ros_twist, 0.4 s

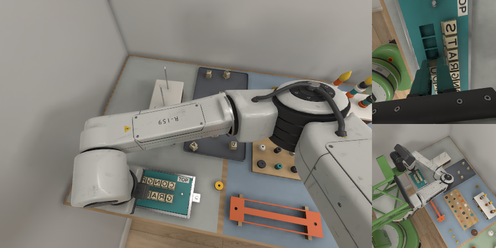R 517 342 847, 0 0 -100, 100 2 0, 15. Base. Head 11 64. Camera 503 207 1350, 43 8 -90, 19 -98 0

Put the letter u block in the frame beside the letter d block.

twist: {linear: {x: 0.000, y: 0.000, z: -0.006}, angular: {x: 0.00, y: 0.00, z: 0.00}}
gripper: {position: 0.030}
cmd_vel: {linear: {x: 0.000, y: 0.000}, angular: {z: 0.000}}
head: {pan: 0.00, tilt: 0.00}
